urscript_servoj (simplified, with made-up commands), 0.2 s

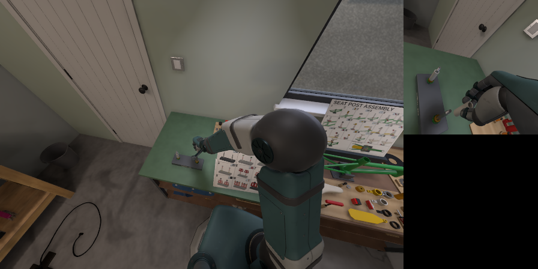R joints -50 26 126 -9 0, 370 395 188, 1 1 -100, 64 77 2, 8, tips 15 36 124, 24 58 125, 7 60 125. Torso joints 713. Base. Head 25 52. Camera 8 205 858, 56 26 -79, 42 -91 0
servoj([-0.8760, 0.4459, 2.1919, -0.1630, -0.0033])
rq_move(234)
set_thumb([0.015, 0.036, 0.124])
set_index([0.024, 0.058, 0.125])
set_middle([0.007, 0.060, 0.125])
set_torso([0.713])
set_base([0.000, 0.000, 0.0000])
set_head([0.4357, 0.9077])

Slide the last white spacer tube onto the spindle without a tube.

servoj([-0.8821, 0.4519, 2.1962, -0.1827, -0.0018])
rq_move(255)
set_thumb([0.016, 0.044, 0.122])
set_index([0.023, 0.054, 0.123])
set_middle([0.007, 0.056, 0.123])
set_base([0.000, 0.000, -0.0002])
